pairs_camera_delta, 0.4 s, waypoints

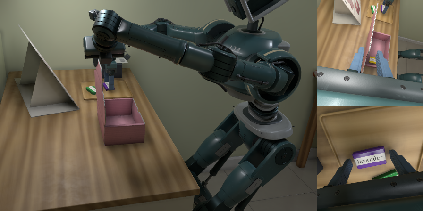R -234 -104 1631, -7 90 44, 37 43 -82, 85. L -173 -134 1060, -21 32 92, 96 -9 25, 28. Base. Camera 1464, 7 -90 -44

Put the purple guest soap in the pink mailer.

R: position x=+0 y=+2 z=+1 rotation rx=+0.0 ry=+0.0 rz=+0.1 grip=-21 | base forward=+0 left=+0 turn_left=+0.0
